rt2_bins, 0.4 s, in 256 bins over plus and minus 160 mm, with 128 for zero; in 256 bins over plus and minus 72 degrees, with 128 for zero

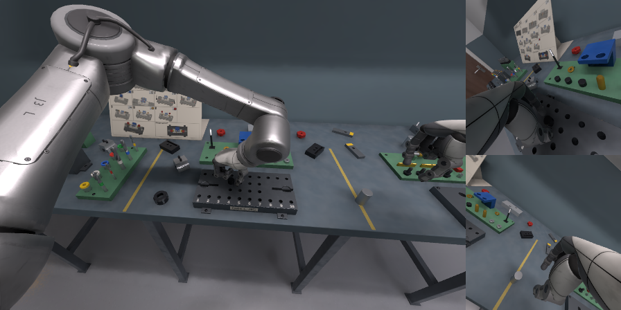R 460 -381 185, 0 0 -100, 100 0 0, 20, tips 14 25 134, 17 75 135, 7 47 80, -11 43 71. L 510 43 53, 2 1 -100, -49 -87 -2, 15, tips 15 -28 135, 17 -73 135, 7 -46 80, -11 -43 71. Base. Head 5 40. Camera 139 5 464, 76 7 -65, 9 -100 0

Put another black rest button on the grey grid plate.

0 128 128 128 128 128 128 207 128 128 128 128 128 128 128 128 128 128 128 128 174 135 141 128 129 120 218 128 128 128 128 128 128 128 128 128 128 128 128 128 128 128 128 128
